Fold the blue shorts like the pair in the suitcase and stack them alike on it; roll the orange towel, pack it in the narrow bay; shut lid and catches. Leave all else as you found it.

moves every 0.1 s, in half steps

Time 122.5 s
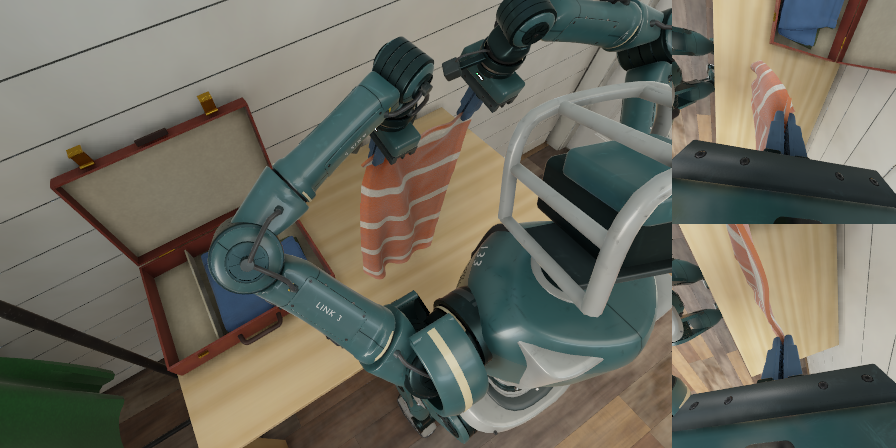C557 R557621388486597522451474583003e632594394 L512621361487597522451474583003e467592300

B500493500
hold
hold
hold
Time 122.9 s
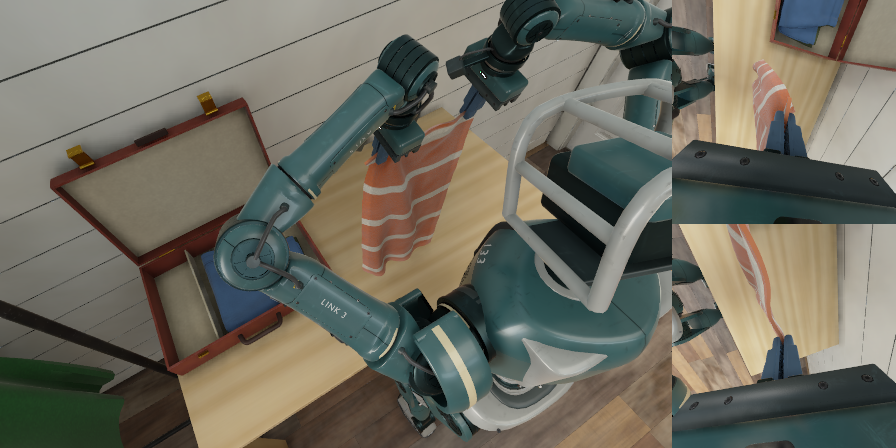C557 R558621388486597522451474583003e633594395 L513621362487597522451474583003e469592301

hold
hold
hold
hold
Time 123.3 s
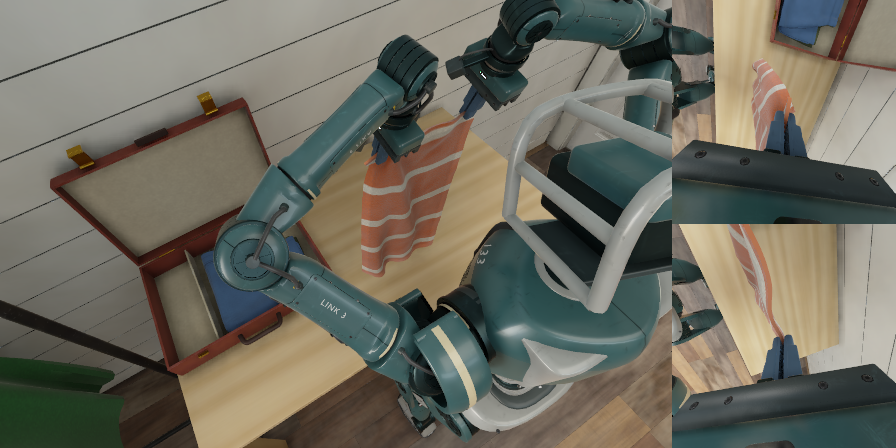C557 R558621388486597522451474583003e633594395 L513621362487597522451474583003e468592301

hold
hold
hold
hold
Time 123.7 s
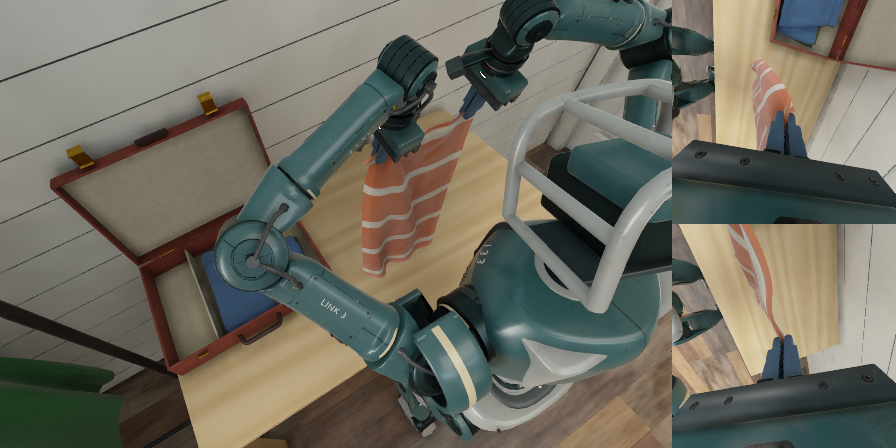C557 R558621388486597522451474583003e633594395 L513621362487597522451474583003e468592301

hold
hold
hold
hold
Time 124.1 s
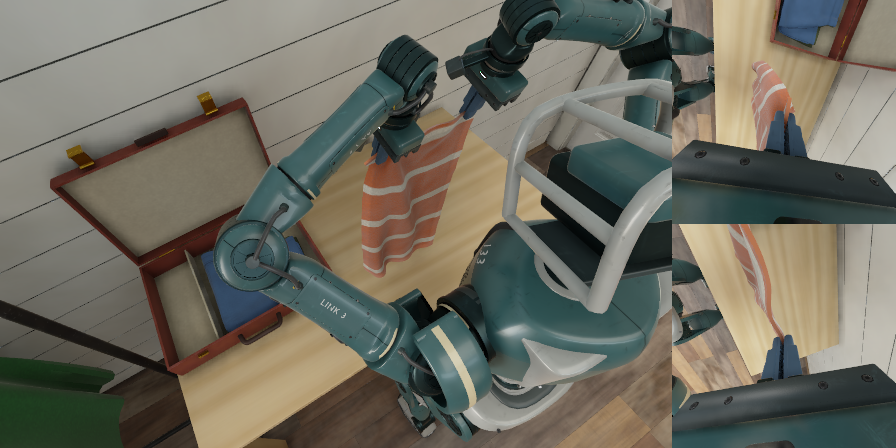C557 R558621388486597522451474583003e633594395 L513621362487597522451474583003e469592301

hold
hold
hold
hold
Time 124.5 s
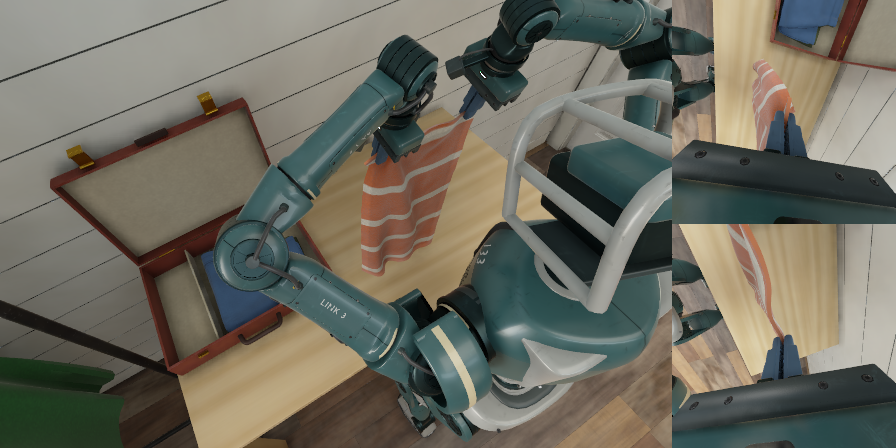C557 R558621388486597522451474583003e633594395 L513621362487597522451474583003e469592301

hold
hold
hold
hold
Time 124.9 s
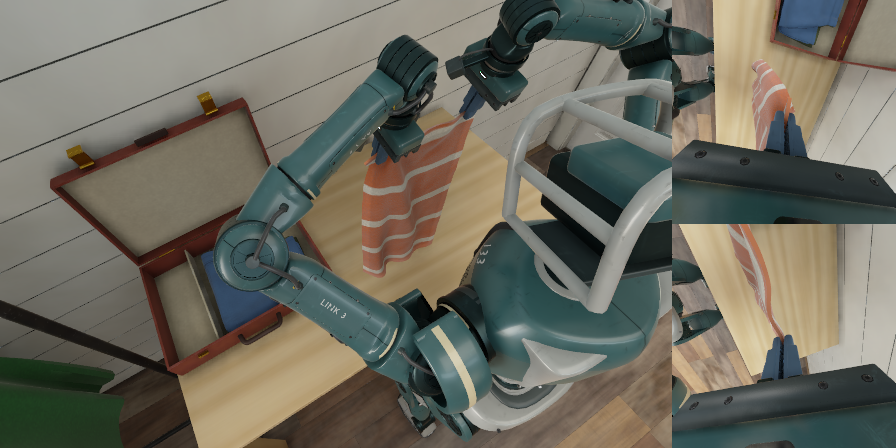C557 R558621388486597522451474583003e633594395 L513621362487597522451474583003e469592301

hold
hold
hold
hold
hold
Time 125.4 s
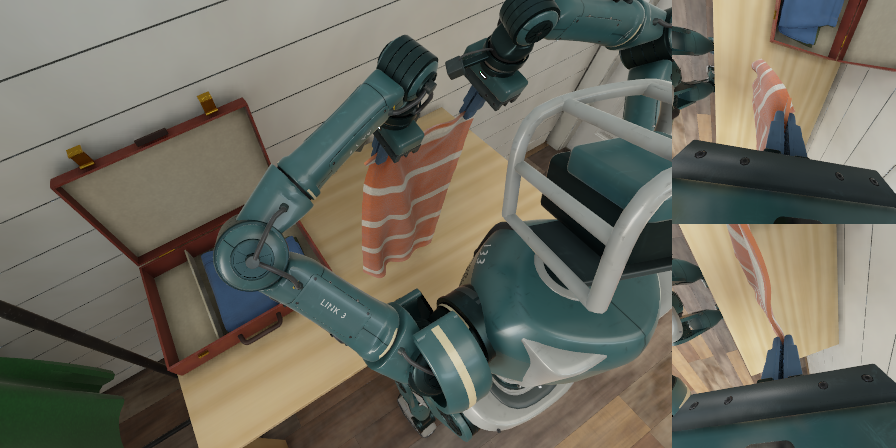C557 R558621388486597522451474583003e633594395 L513621362487597522451474583003e469592301

R491502520504500501500 L488502520504500501500
R479504539507500504500 L478502541507502504500
R469504557508502506500 L469504557508502506500
R465504567511502506500 L465504567511500506500
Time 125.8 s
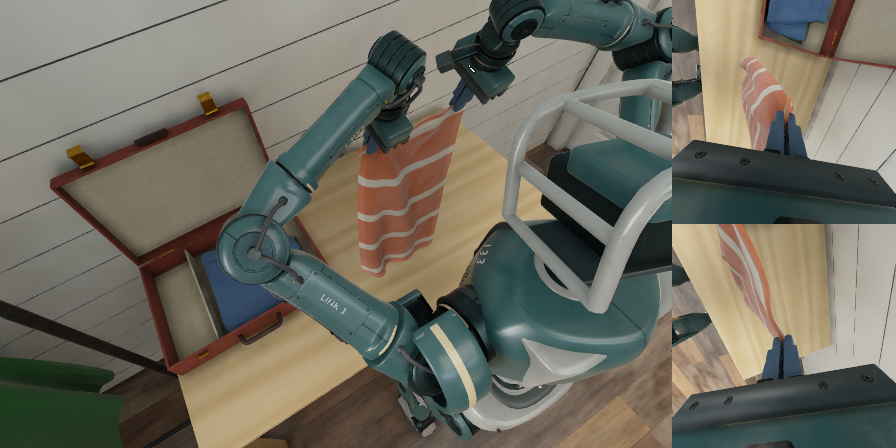C557 R554621397484595527453469582003e632596397 L508621371484595527453469582003e468593303

R463504574511502506500e481508507 L460504574511500506500
R460504580511500506500e479508507 L458504580511502506500
R456504587511500506500e473510509 L455504585510502507500
R453506590511500506500e467512509 L452504591511500506500
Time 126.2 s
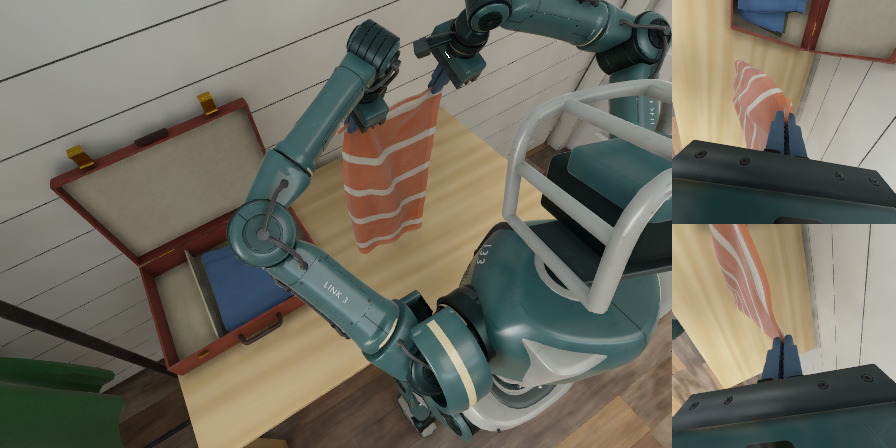C557 R545622414481592533454461580003e627598398 L499622388481592533454462580003e470596310

R452506594511502506500e463512508 L449506594511500506500
R452506594511502506500e457514508 L447506595511502506500
R450504595511500506500e453514506 L449504597511502506500
R450506595511500506500e449516505 L449504597511500506500
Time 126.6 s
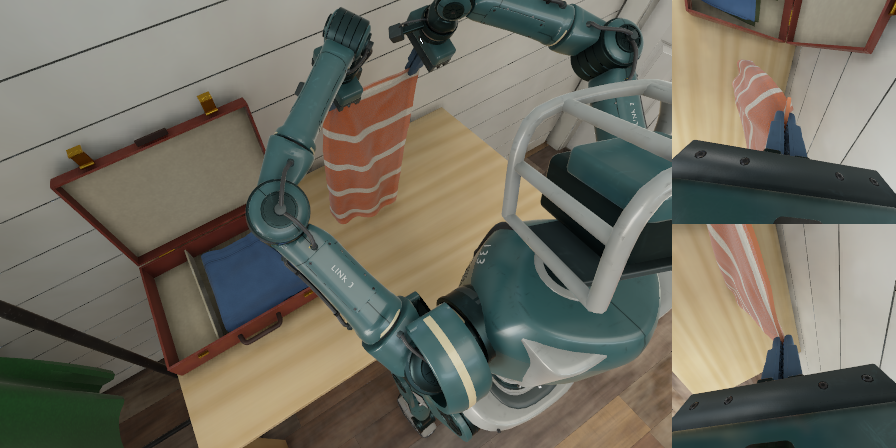C557 R535624434478589540456454577003e618601400 L488623408478589540456455578003e473599319

R452506594511502506500e446516502 L450506595513500507500
R454506591511502506500e443518499 L452506591513500507500
R457508586511500506500e443520496 L455506585511502506500
R459508578511500506500e441520493 L459506581511502506500
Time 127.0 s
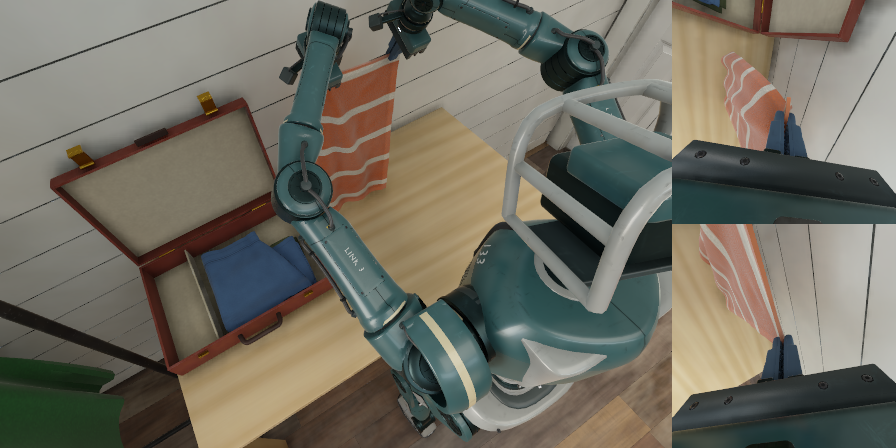C557 R526625453475585546458448574003e605604400 L478625427475585546459448575003e481603330

R462508573511500506500e442520492 L462508576513500507500
R465508564510500507500e445520489 L465508567513500507500
R471510553510502507500 L471508556511500506500
R477510545511502506500 L478510546511502506500
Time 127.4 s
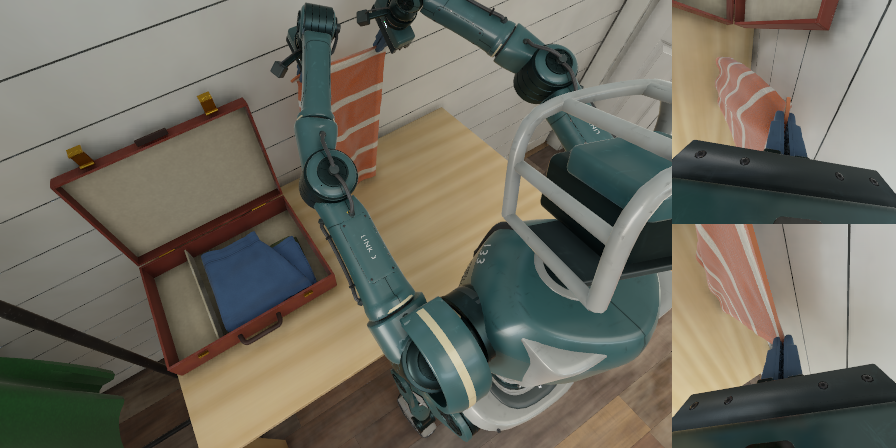C557 R519628466472581552461441571003e593609398 L471627440471581552461441571003e490608340

R482510534511500506500 L485510534511502506500
R488512520511500506500 L490512521511500506500
R499518504 L497516506
R504526490 L504526493
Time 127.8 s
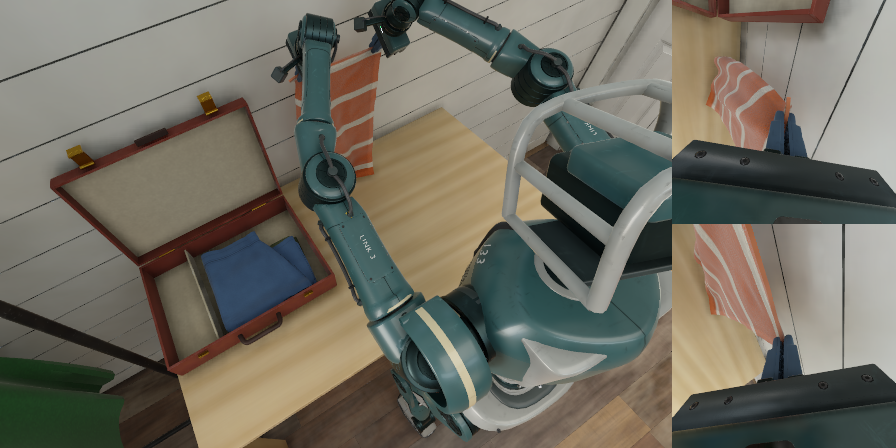C557 R517631469470577557463436567003e593611399 L470631443469577556463436567003e489610341

R510534482 L510536482
R515544472 L515544472
R519550465 L519550465
R522554459e558506519 L521554461
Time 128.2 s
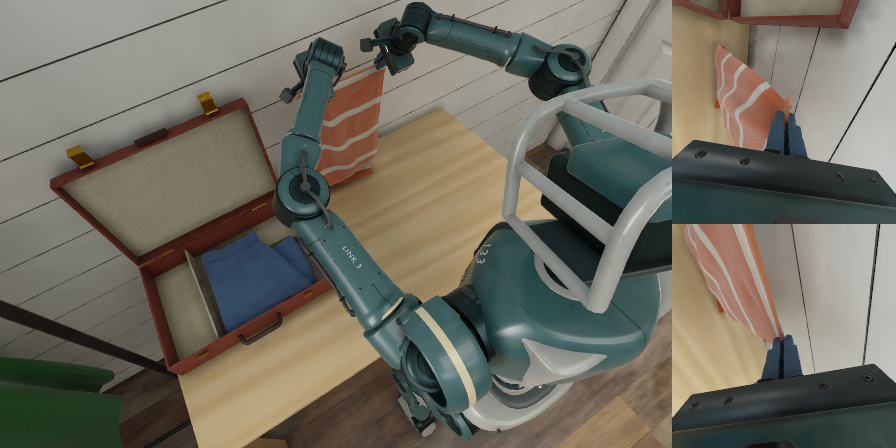C557 R520640463470577557463436567003e604613404 L473641437469576557463435567003e479611334

R522556459499498501500e553506515 L522556459
R521556458e548508512 L523556461
R523556458497500500500 L523556461499500499500
R525556457496500499500 L523556458497500497500
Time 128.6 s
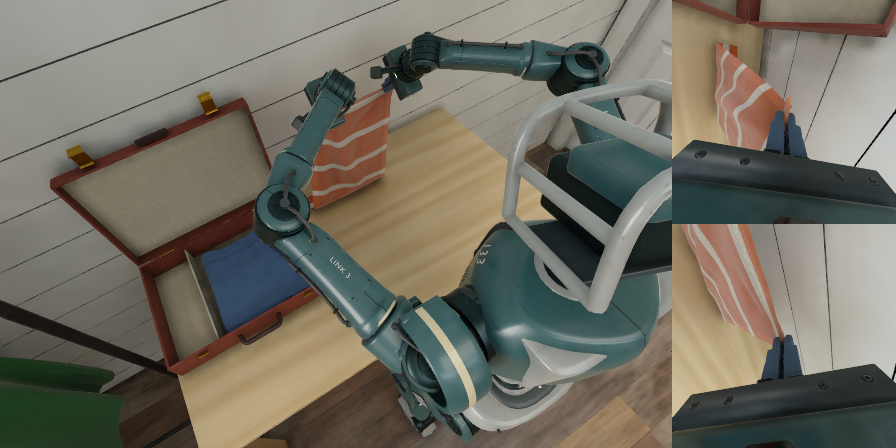C557 R525652454469577556463436568003e614615407 L478652429469577556463436567003e471613327

R525556454 L525558454496500499500e478504477
R525556451496500496500 L526556452496500499500e481502477
R526558450494500497500 L528556451496500499500
R528560448494500497500 L528560448494500497500
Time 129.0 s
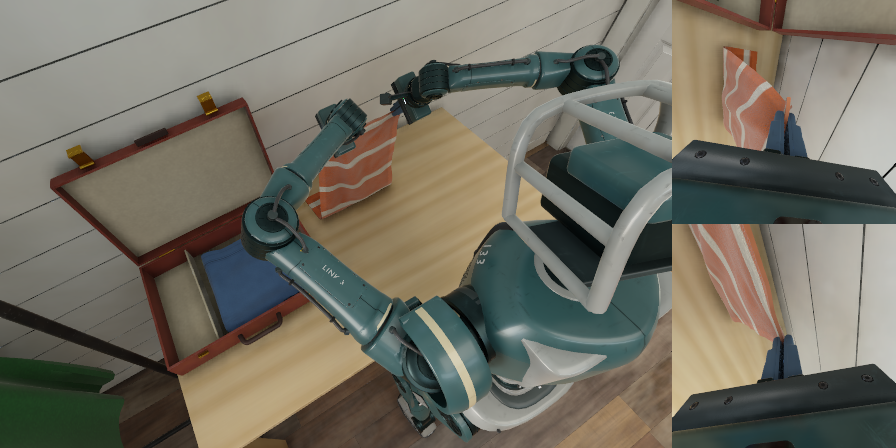C557 R531665444471579553462439570003e621618408 L484665418470579554462439569003e466614322

R531562445496500499500 L531564445494500497500
R532562444496500499500e525508503 L532562444497500497500
R532564441494500497500e520510503 L534562443496500499500
R532560441494500497500 L532564441494500497500
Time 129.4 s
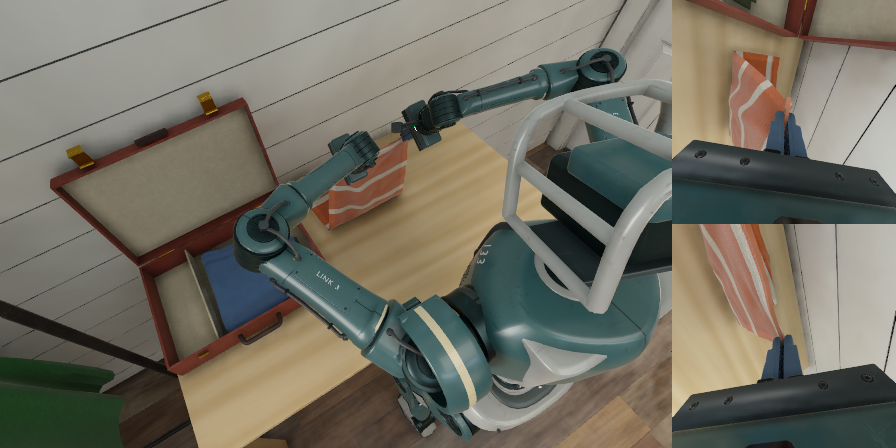C557 R537678432472581551461442571003e626620409 L491678406472581551461442571003e462617319

R532564438494500497500 L532566441494500497500
R534564440 L532564441
R534566440497500497500 L534564440496500499500
R534564440494500497500 L534564440494500497500
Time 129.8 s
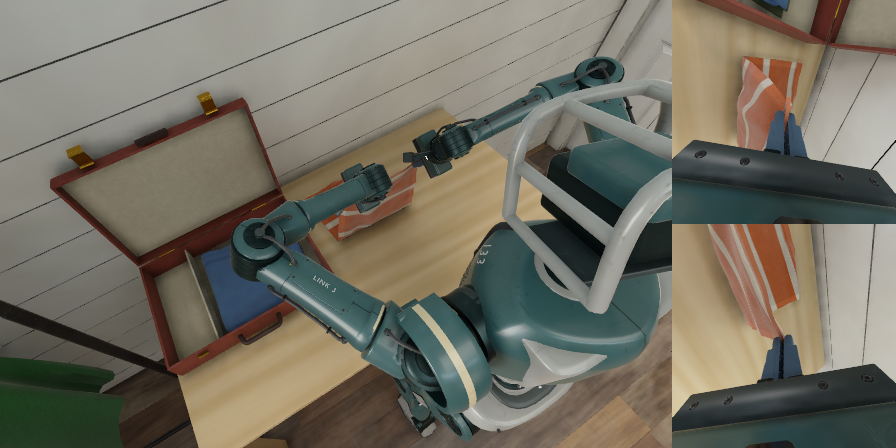C557 R545691419473583549460444573003e629626410 L497691393473583549460444573003e460622318

R534564440494500497500e501522504 L532566441494500497500e496522504
R534564440494500497500 L531564443494500497500
R531562440494500497500 L532564444
R531564443494500497500 L532564444494500497500
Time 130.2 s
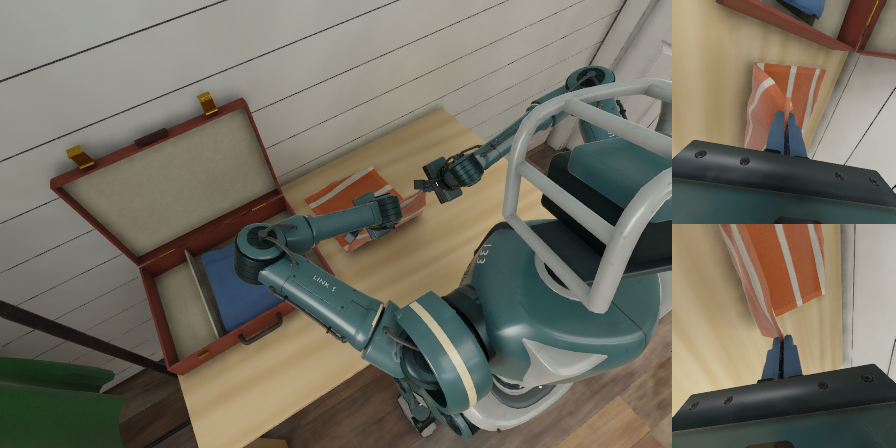C557 R551705407475585546459448575003e629631411 L504705381475585546459447574003e459628319

R529562447494500497500 L531562445494500497500
R528560448494500497500 L528562448494500497500
R529562447494500497500e486538503 L528564448494500497500e505540514
R529566447e484542501 L528566448e510540519
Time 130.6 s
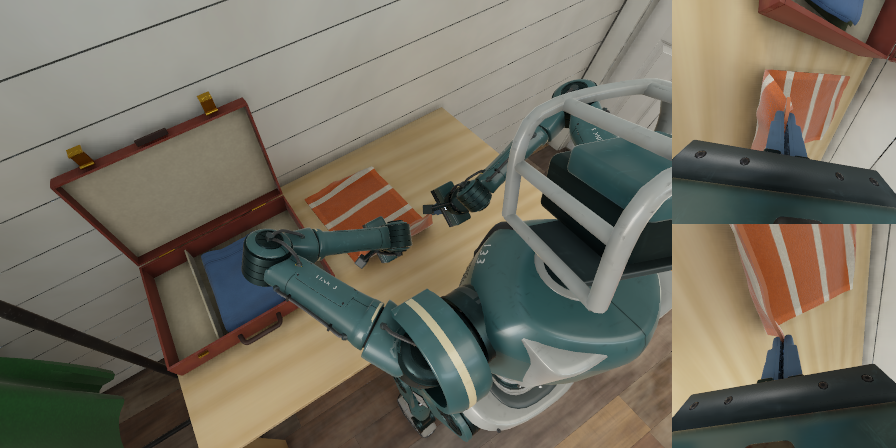C557 R558718396477587543458451577003e627640412 L510718370476587543458451576003e460637321

R529568447496498499500 L531568448497500497500
R529570444494500497500 L531570445494500497500
R531570445494500497500 L529570447494500497500
R528568448494500497500 L528568448494500497500
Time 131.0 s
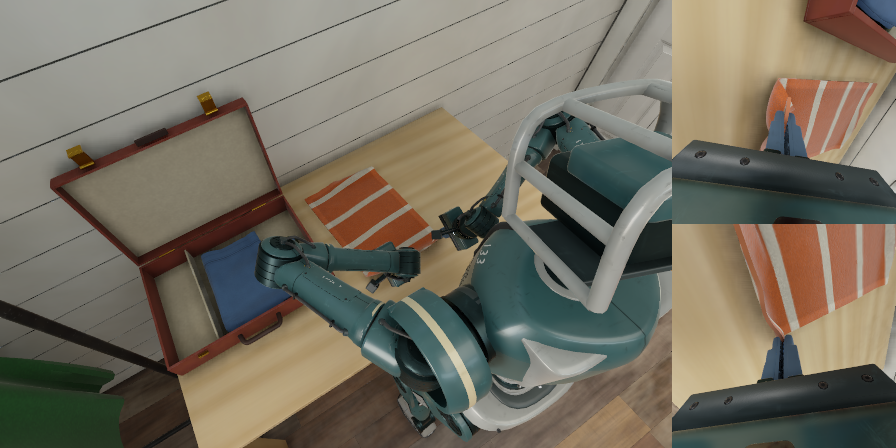C557 R564733384478589540457454578003e623652411 L516733359478589541457454578003e462648325

R526562452494500497500e485552490 L526562452
R523556458494500497500e485544490 L523556458494502497500
R519544465e492538491 L518546466
R513534473496500499500e507538490 L515534475494500497500
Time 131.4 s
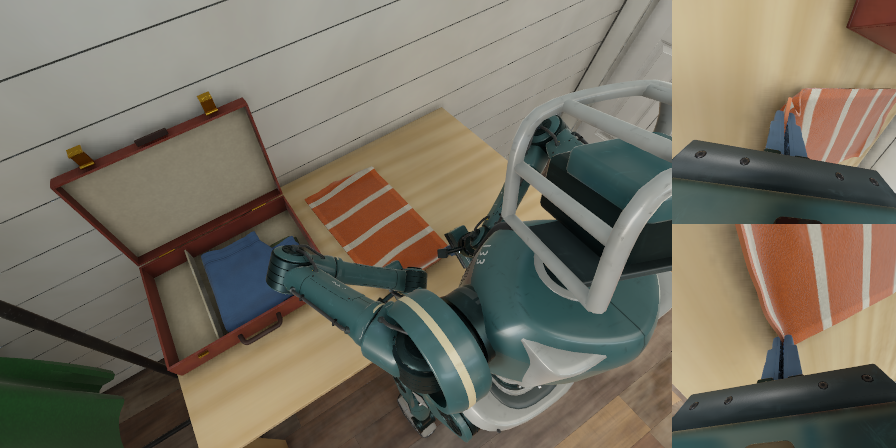C557 R568743376479590538457457579003e621662409 L521744350479590538457457579003e465659326

R507518485 L507518485
R504506496 L503506494499500499500
hold
hold
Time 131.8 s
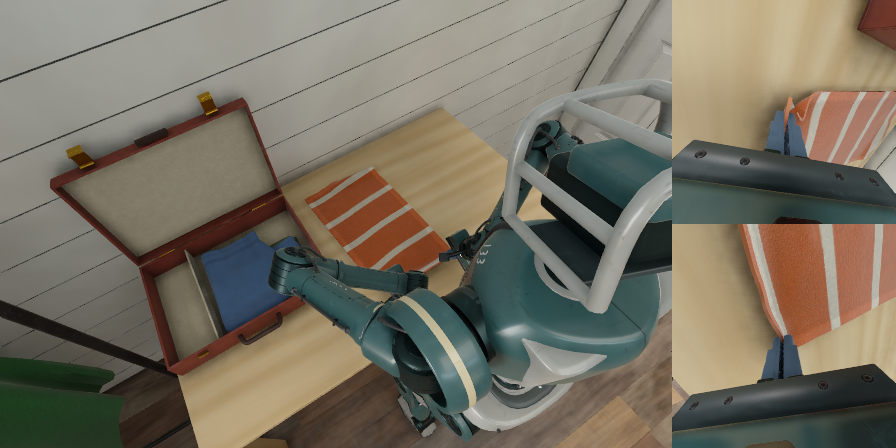C557 R569745375480591537457458580003e622665408 L522745349480591537457458579003e466661326

R500500500500500500510 L501500499500500500510
R500500497500500500521 L500500497500500500521
R503500494 L500500494
R503500494500500500521 L502500493500500500519
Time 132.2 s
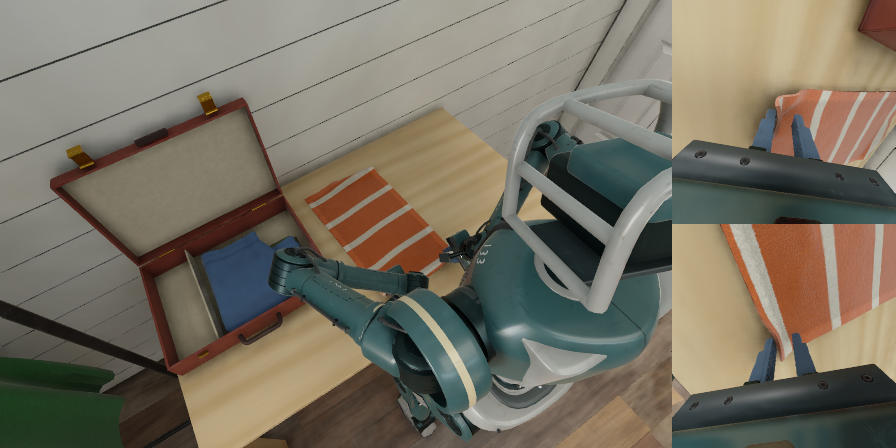C557 R569745374480591537457458579028e622665408 L522745348480591537456458579028e466661325

R503500494 L502500493
R504498493499500499510 L503498494500500500510
R504492490496500499500 L503492492496500499500
R504482490493500496506 L506484489493500496506
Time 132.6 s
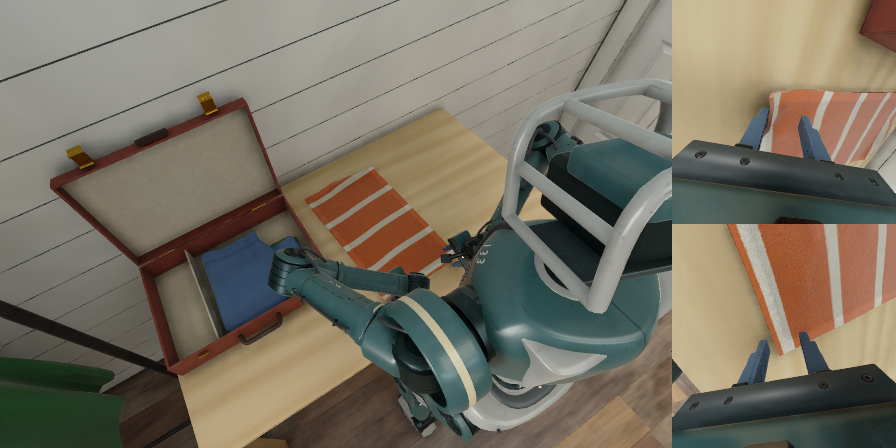C557 R570744372480591535456460580047e622665408 L522744346481591536456459580047e465661325

R506474492492500494500 L506474489490500496500
R506468492490500493507 L506468492489500494506
R506470492489500494500 L506468492489500494500
R503474494490500496506 L504474493490500493506e493470498
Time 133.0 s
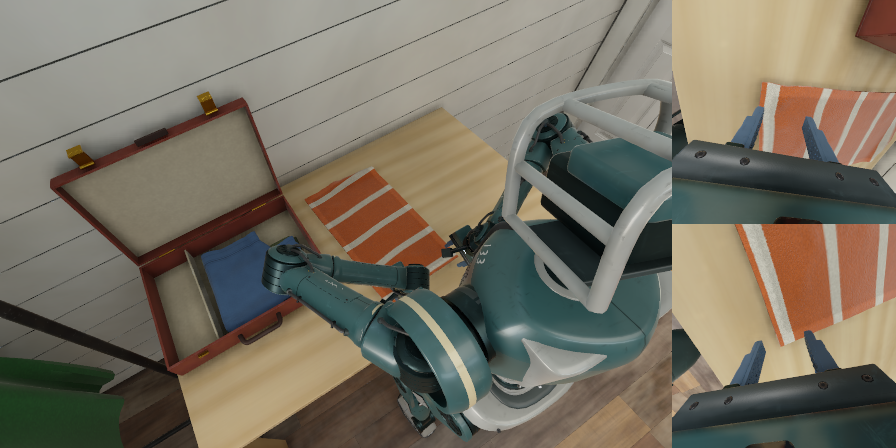C557 R571738371484595528455468583060e624661410 L524738344485595529455467583059e463656325

R501484499489500494500 L501484499489500494500
R497490506486500491505 L497490506486500494506
R493494513486500491500 L493494513485500493500
R488496517486500491506 L491496517485498490506
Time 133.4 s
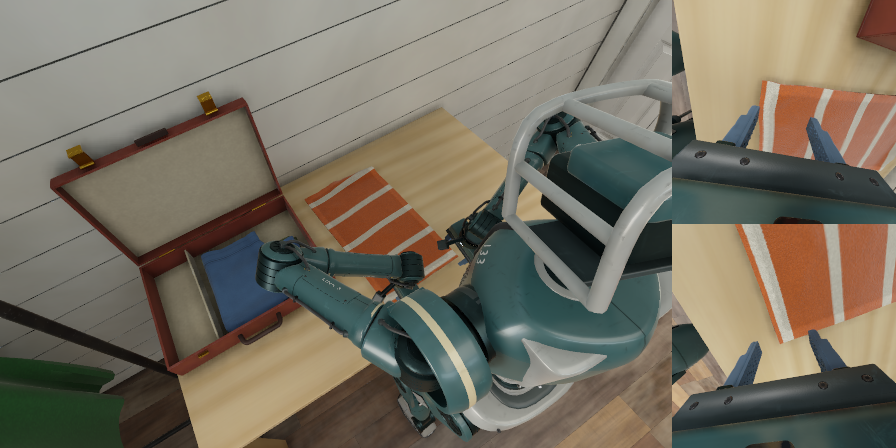C557 R570736372490598519453478585071e625656411 L523736346489598519453478586071e462651324

R486496520486500491500 L491494522486498491500
R485496522485500493506 L490496524485500493505
R487496524485500493500 L490496524485500493500
R488498522486500491506 L491496522486500491506
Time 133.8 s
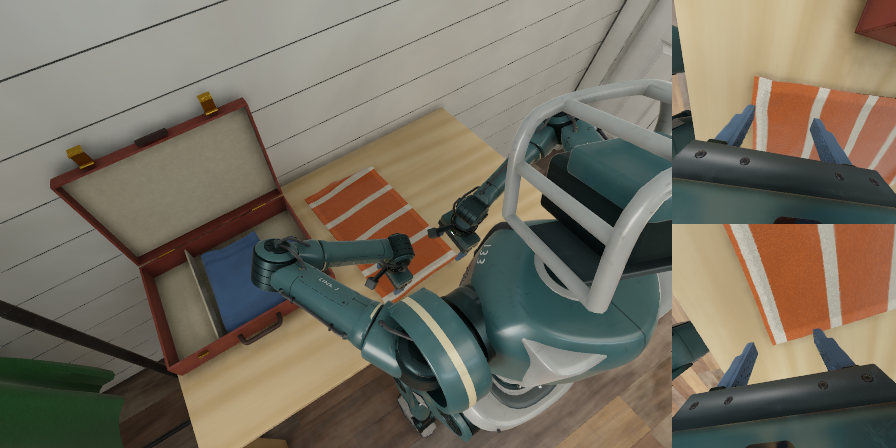C557 R567735377496600508452491587083e627652411 L521735351495600508452491587082e460647323

R488498517486500491500 L493498518486500491500
R491498511487500493500e494484503 L494498514486500491500
R496498507490500496500 L497498508492500494500
hold
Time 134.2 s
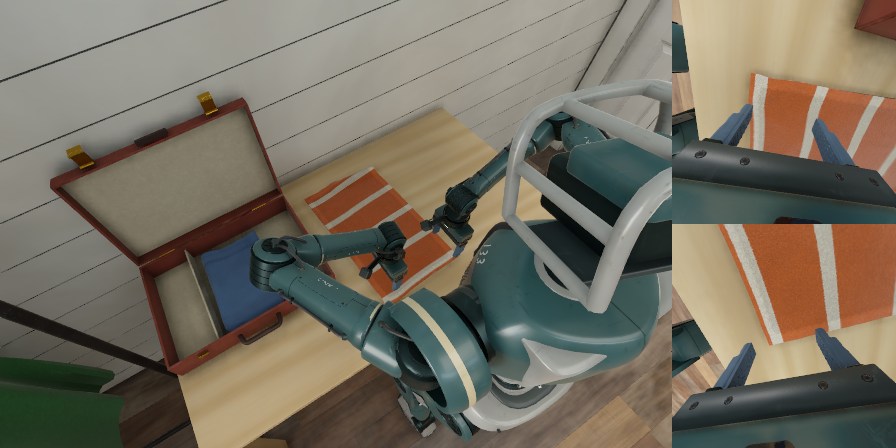C557 R566734379500600500452501588084e626649412 L520734353500600500452500588084e460646322

R501500499500500500500
hold
hold
R494510500500498500500 L503510497500498500500
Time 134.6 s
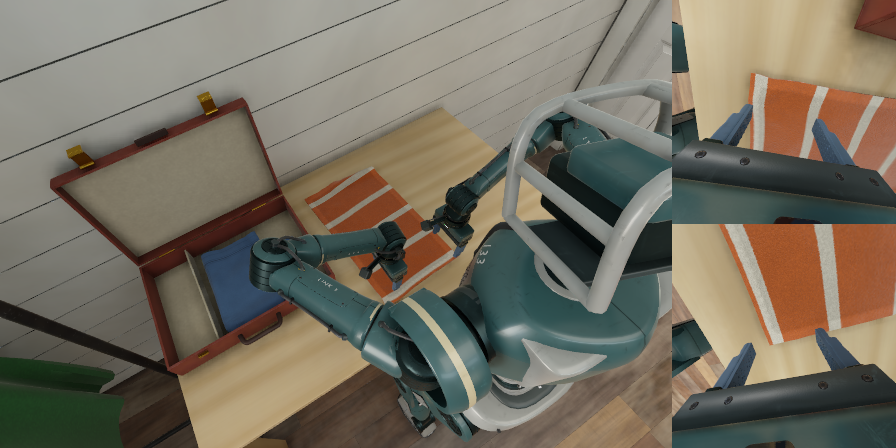C557 R566734378500600500452500588084e626649412 L520734353500600501452500588084e460646322

R490520501500494500497 L504520496500496500500e508510509
R486528503500494500500 L507530496500494500500e507512510
R484530501500494500500 L509532497500494500497e510522510
R484532501500494500500 L510534496500494500500e508524509
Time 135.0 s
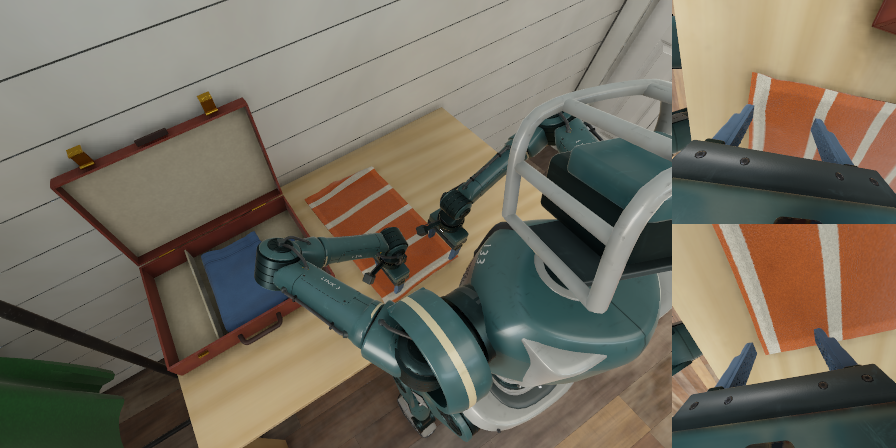C557 R563740379500600500448500585081e622652411 L522741352500600500448500586081e462649324

R484530501500494500500 L509534494500494500500e508526506
R487528501500494500500 L506532497500494500500e507524504
R492526500500494500500 L504528496500494500500
R496522499 L503522497
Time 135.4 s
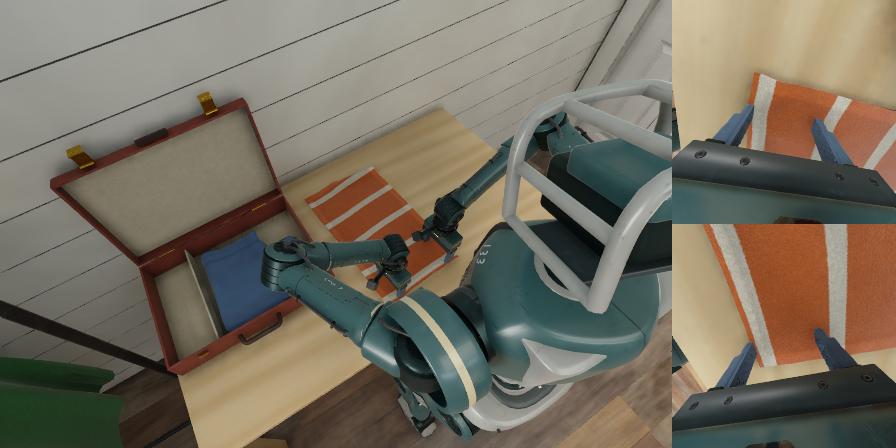C557 R561746379500600500444500583081e619656410 L523747351500600500445500583081e463654325

R499518499 L500518500
R500516500 L499516501
R500516500 L500516500
R500512500 L500512500
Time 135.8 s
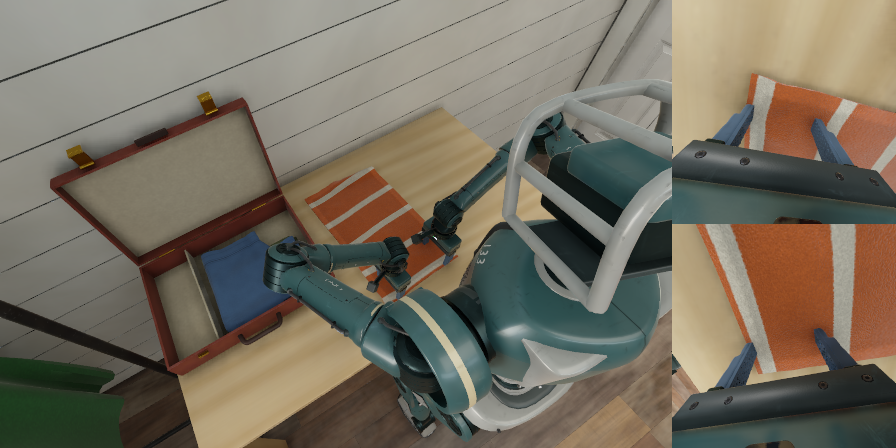C557 R561749379500600500444500583081e618658410 L523750352500600500445500583081e464656325

R500510500500500500497 L500512500500500500497
R500510500500500500508
hold
hold
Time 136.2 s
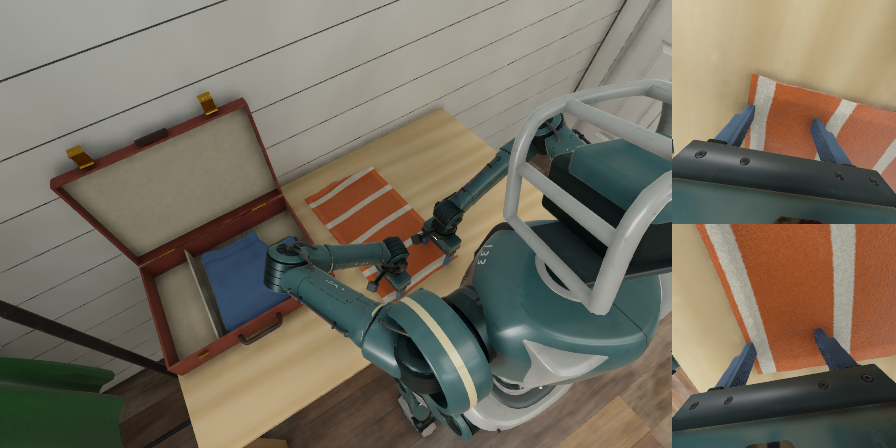C557 R560749379500600500444500583080e618658410 L523750352500600500445500583078e464656325

hold
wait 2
R501508501500500500504 L499510501501500501495
R501506501500500500490 L499508501501500501490
hold
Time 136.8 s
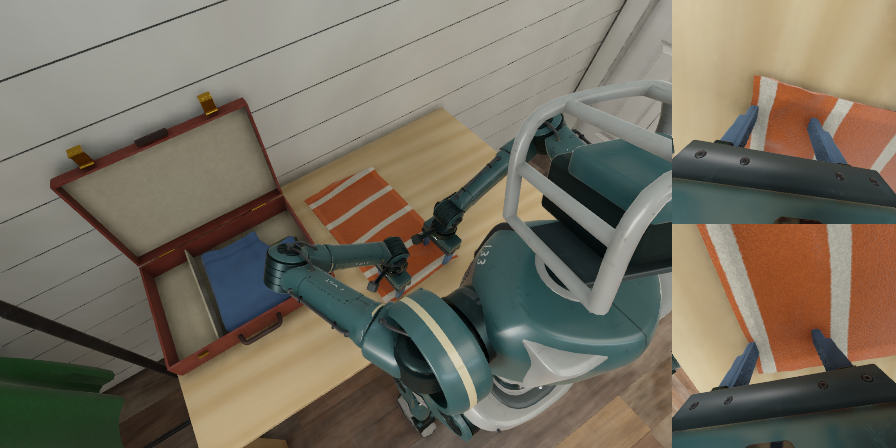C557 R561749379500600500444500583070e618658410 L523750352500600500445500583069e464656325

R501506501500500500496 L497508500501498501497
hold
R501506501500500500492 L497508500500500500493
hold
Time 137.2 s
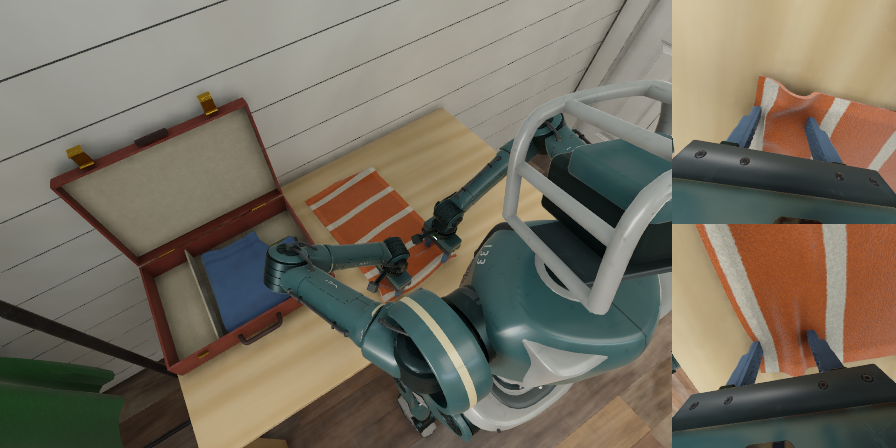C557 R560749379500600500444500583059e618658410 L523750351501600500445500583059e464656325

hold
hold
R501506501500502500493 L496508501501500501492
hold
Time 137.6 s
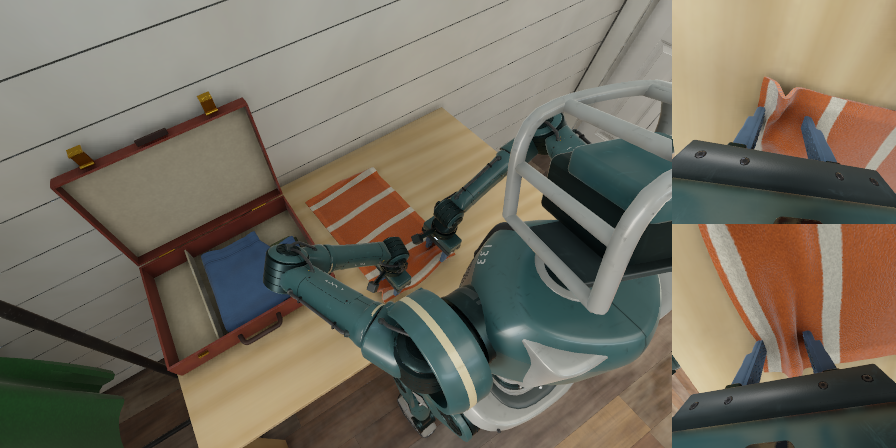C557 R560749379500600500444500583052e618658410 L523750352501600500445500583052e464656325

hold
hold
R501506501500500500492 L497508500499500501493
hold
hold
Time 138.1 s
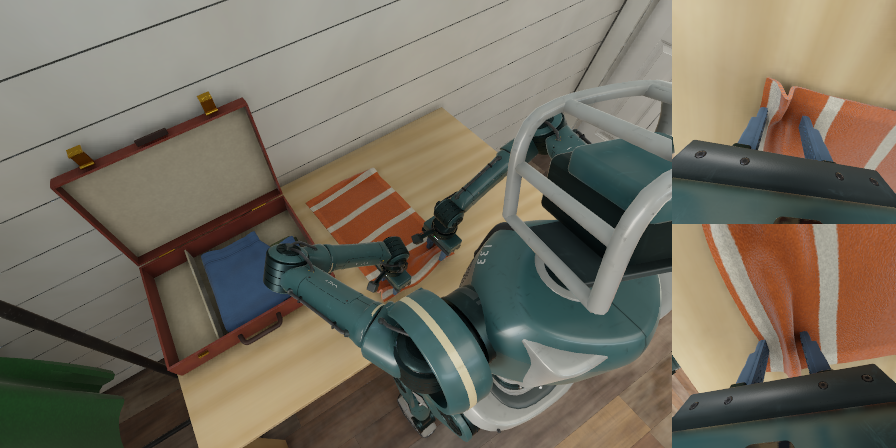C557 R560749379499600500444500583045e618658410 L523750352500600500445500583045e464656325

hold
R501506501501500499493 L497508500501500501492
hold
hold
hold
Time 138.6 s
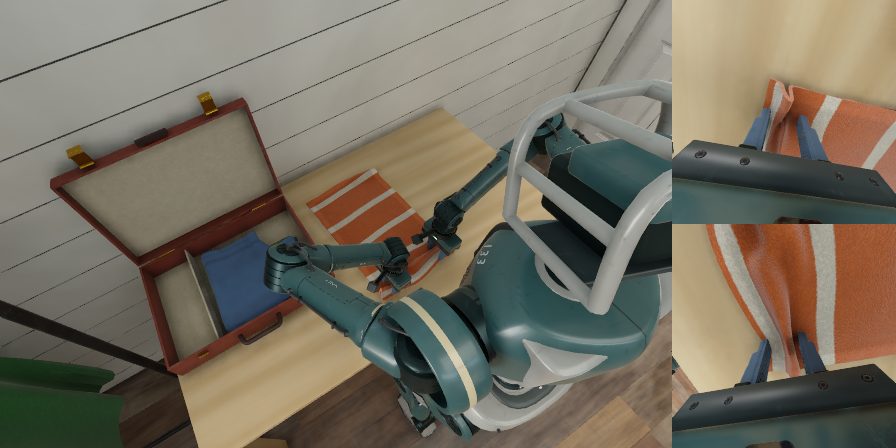C557 R560749379500600500444500583038e618658410 L523750352500600500445500583038e464656325

R501506501500500500492 L497508500500500500493
hold
hold
hold
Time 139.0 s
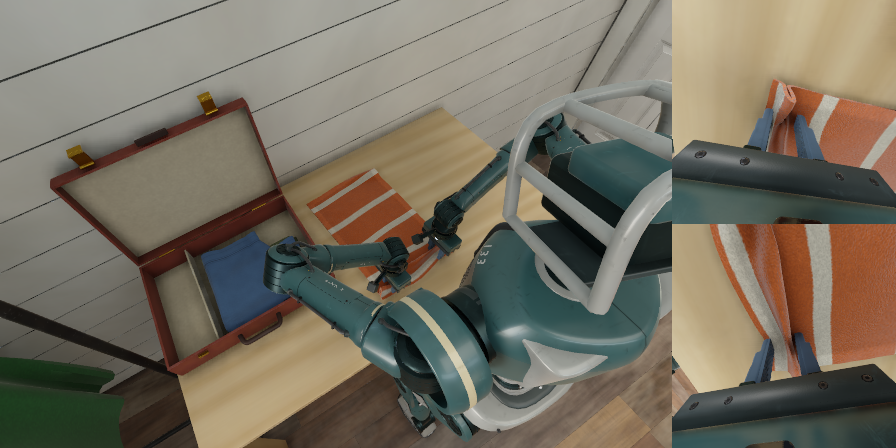C557 R560749379500600500444500583030e618658410 L523750352501600501445500583031e464656325

R501506501499500499493 L496508499499500501492
hold
hold
hold
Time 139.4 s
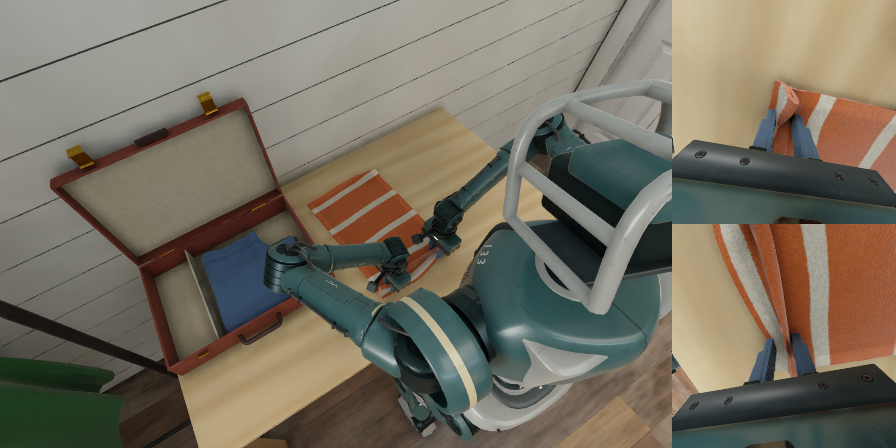C557 R561749379500600500444500583024e618658410 L523750352500600500445500583024e464656325

R501506501500502500492 L497508500500498500493
hold
hold
hold
R501506501501500499493 L497508500499500501492
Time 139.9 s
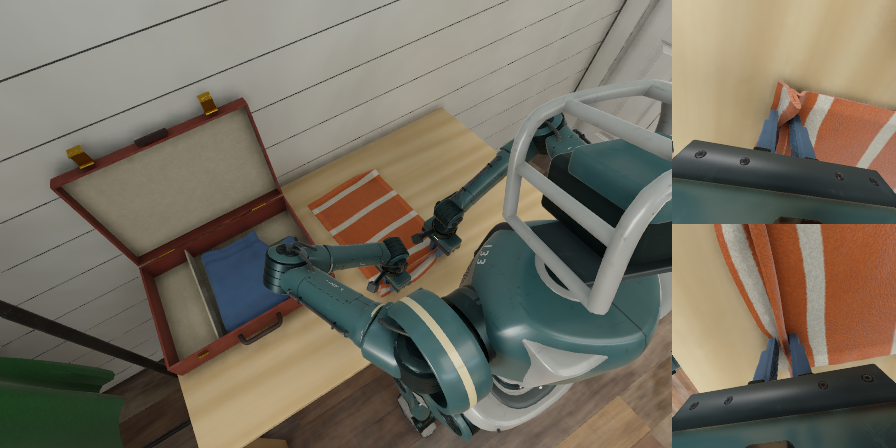C557 R561749379500600500445500583017e618658410 L523750352501600500444500583017e464656325

hold
hold
hold
R503506500499500499495 L497508500501500501495
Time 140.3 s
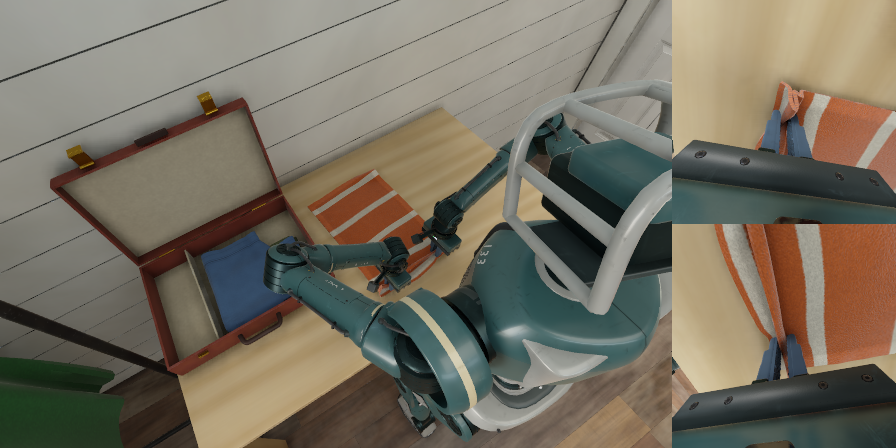C557 R560749379500600501445499583007e618658410 L523750352500600500444500583009e464656325

R503506500499500499495 L497506500501500501495
R501504499
R501504499500500500500
hold
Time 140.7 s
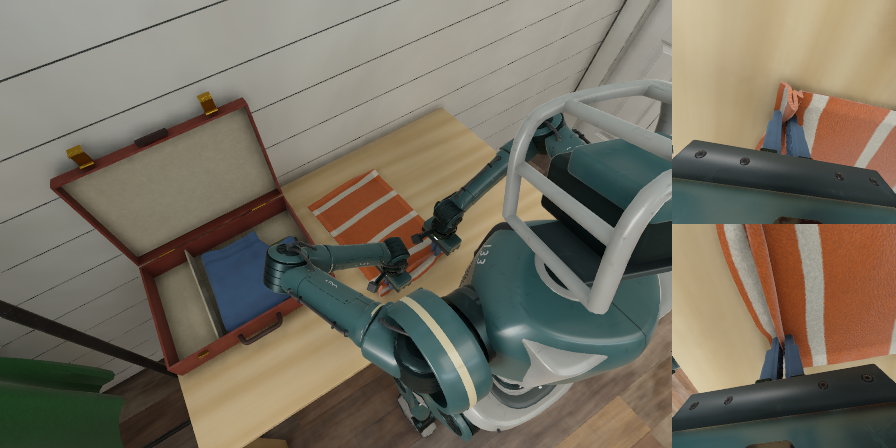C557 R560749379500600500444500583005e618658410 L523750352500600501445499583008e464656325

R503504500500500500490
hold
hold
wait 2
R501492501499502499500 L496492504499502501500
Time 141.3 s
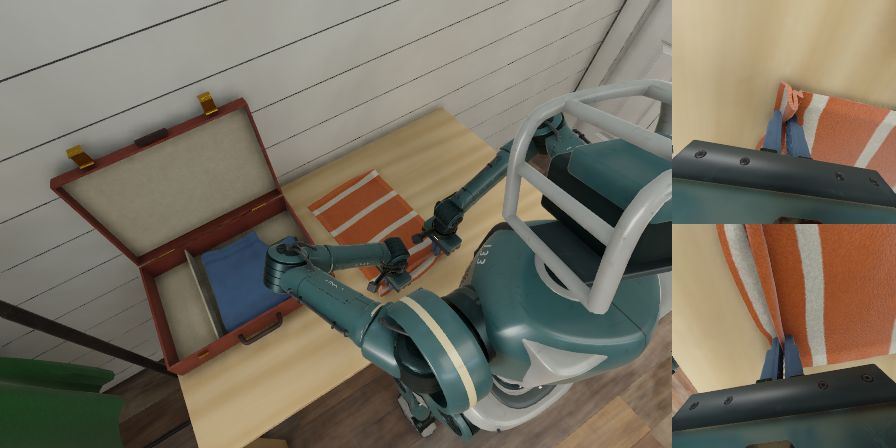C557 R561749379500600500444499583005e618658410 L523750352500600501445499583008e464656325

R500480503499504499500 L493480510497504500500
R500466506500506500500 L491466517500506500500
R501458507500506500500 L490458518500506500500
R501454507500506500500 L491450520500506500500e494462500
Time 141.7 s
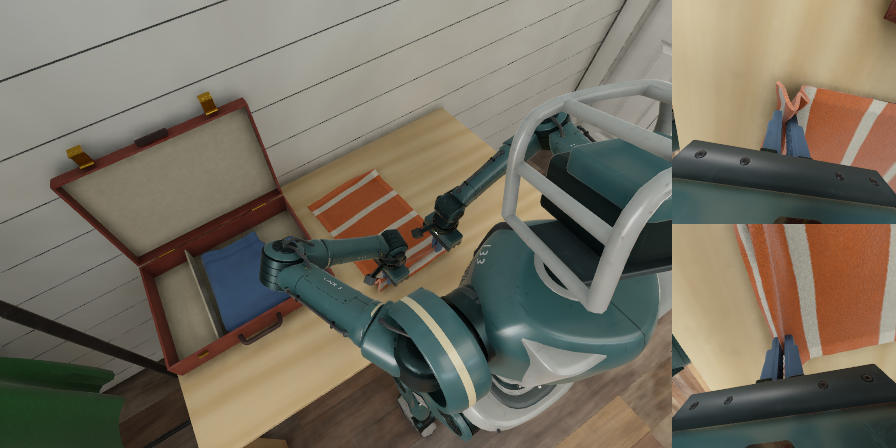C557 R561743380500600500447500585005e620655411 L521743355500600500448500585008e463652325

R500452506500506500500 L493448518500506500500e496456501
R500448506500508500500 L491446517500506500500e496458499
R498444507 L493444515500506500500
R497440506501504499500 L494438511
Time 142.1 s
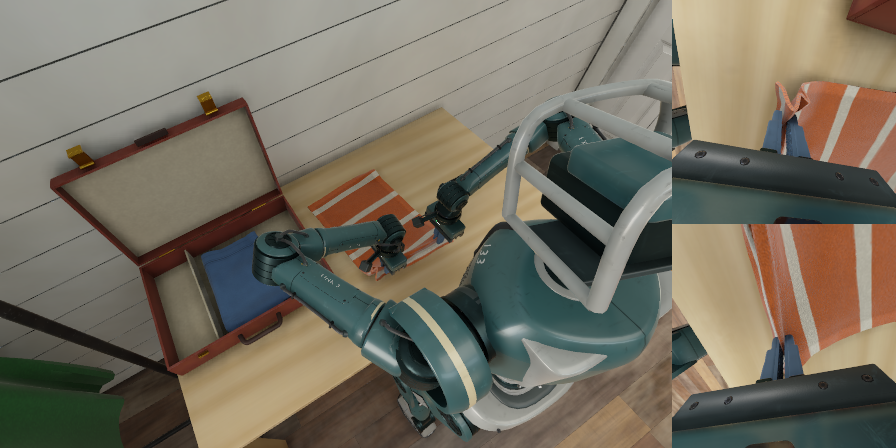C557 R560732381500600500451500587005e623649412 L520732358500600501451499587008e461643324

R496436507 L496434510
R497428508e508454503 L493428510
R496420510 L496420510
R496416510 L496414510
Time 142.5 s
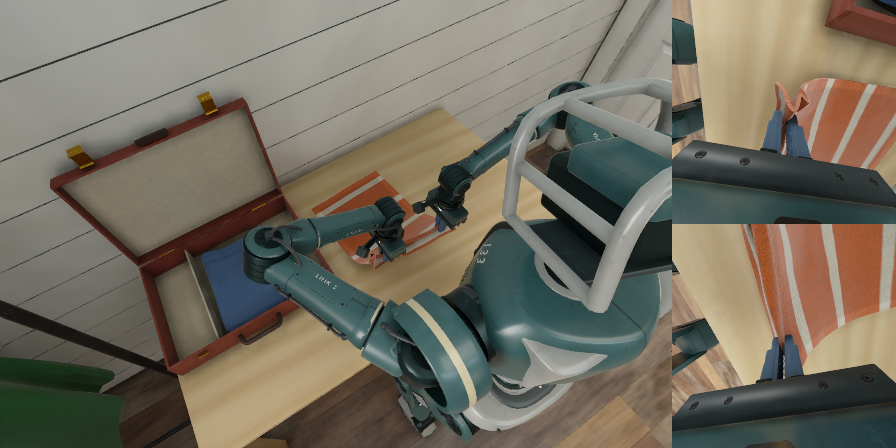C557 R559716383500600500452500588005e625640412 L519716361500600501452499588008e460634322

R496414510 L494412508
R496410510 L496410507
R494408508e507450493 L497410506
R496412507e509450492 L497412506e503452483
